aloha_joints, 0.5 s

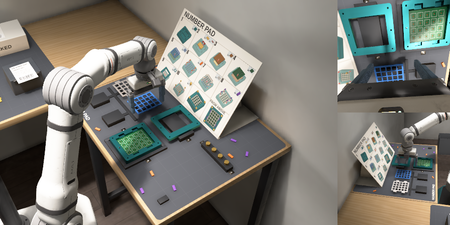R joints -42 18 93 -3 71 122, 446 333 68, 0 -6 -100, -98 -18 1, 108. Torso joints 252. Camera 134 -634 985, 27 67 -69, 93 -38 0
[-0.730, 0.316, 1.627, -0.044, 1.238, 2.136, 0.98, 0.252]

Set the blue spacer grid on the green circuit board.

[-0.735, 0.401, 1.588, -0.007, 1.162, 2.126, 0.98, 0.252]
